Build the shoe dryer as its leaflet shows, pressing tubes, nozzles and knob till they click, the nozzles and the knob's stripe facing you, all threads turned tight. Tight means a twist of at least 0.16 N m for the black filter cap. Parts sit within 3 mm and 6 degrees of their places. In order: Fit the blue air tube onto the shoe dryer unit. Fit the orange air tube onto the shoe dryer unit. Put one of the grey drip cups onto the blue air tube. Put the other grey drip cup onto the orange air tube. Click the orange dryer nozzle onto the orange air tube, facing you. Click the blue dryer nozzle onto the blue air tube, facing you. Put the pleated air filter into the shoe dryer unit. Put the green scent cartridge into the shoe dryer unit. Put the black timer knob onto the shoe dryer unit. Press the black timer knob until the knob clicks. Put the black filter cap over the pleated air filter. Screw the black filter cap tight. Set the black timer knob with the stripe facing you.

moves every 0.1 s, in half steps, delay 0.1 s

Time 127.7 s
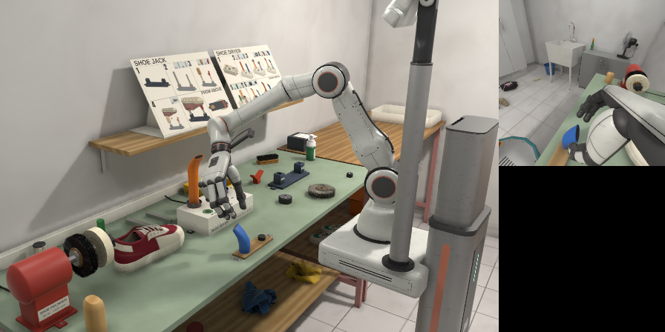C519 R490653594540589477453499412060t521526676i534607678m509608678r486557593l470555584e561552607

R499506508
hold
hold
hold
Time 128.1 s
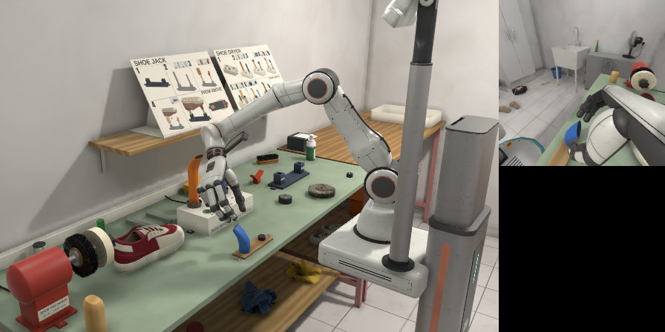C519 R489655596545586476456498410060t521526676i534607678m509608678r486557593l470555584e556556609

hold
R496500498504500502500
R488502495508500505500
R481508489514498505500
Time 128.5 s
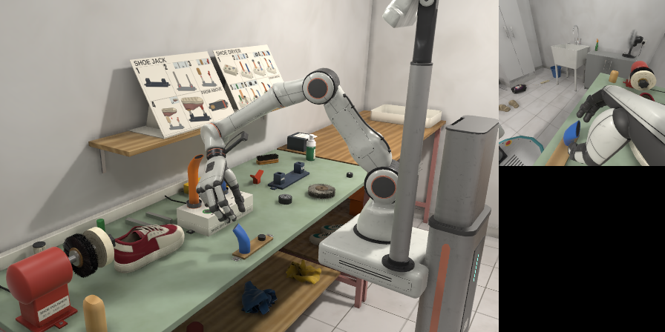C519 R488655595544587478456499410060t521526676i534607678m509608678r486557593l470555584e556556609

R475516484518498507500
R483528481516498507500
R497540482510498507500
R517550485500500504500
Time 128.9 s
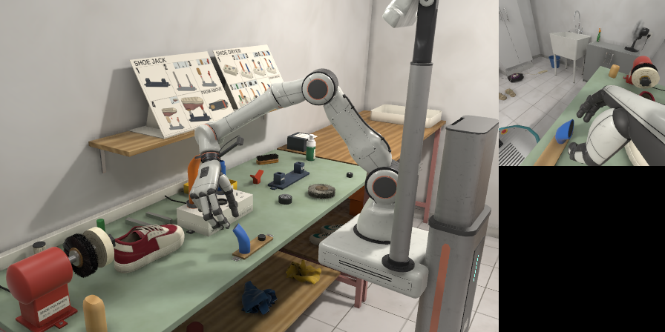C519 R483661592542590488457508410060t521526676i534607678m509608678r486557593l470555584e555556605

R531552488492500501500
R541552493488500497500
R542550495486502497500
R538542497486502497500
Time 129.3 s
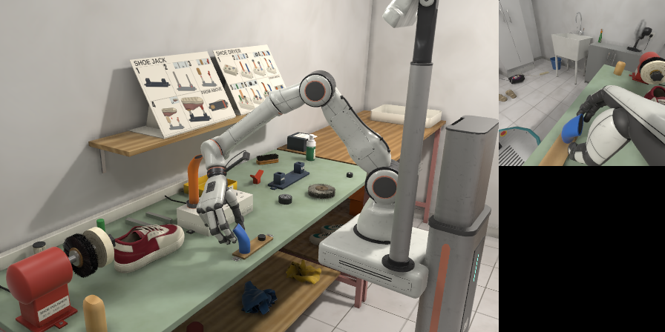C519 R490673590542589483457503410060t521526676i534607678m509608678r486557593l470555584e553557606

R530530498490500497500
R520522497494500498500
R512516497
R508510499498500500500
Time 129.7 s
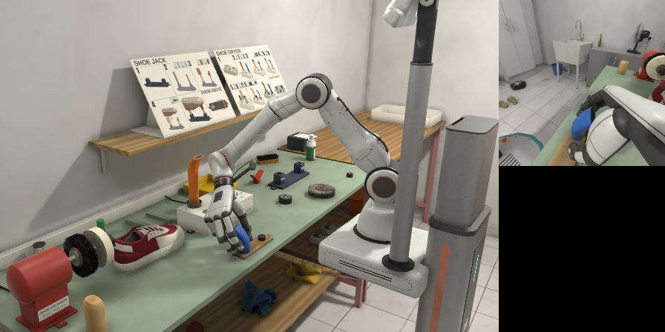C519 R495679589544587477457498410060t521526676i534607678m509608678r486557593l470555584e551560609

hold
hold
hold
Rt500505500i500494500m500496500
hold
